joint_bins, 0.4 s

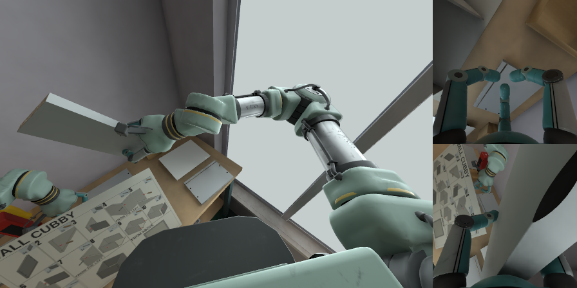R joints 90 18 -81 125 -140 56 -70, 408 171 1217, 25 84 -48, 97 -17 19, 7, tips 0 -19 146, 7 6 142, -2 7 142. L joints 67 75 -91 97 -122 79 100, 400 494 886, 0 1 -100, -17 99 1, 18, tips 0 17 132, 15 -8 133, -15 -9 133. Torso joints 462. Base. Head -10 46. Camera 106 -11 1499, 68 -12 -72, -17 -98 0

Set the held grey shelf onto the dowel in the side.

88 136 163 129 125 127 184 87 128 128 128 128 128 128 128 128 128 128 128 128 128 128 128 128 32 128 128 128 128 128 128 128 128 128 128 128 128 128 128 128
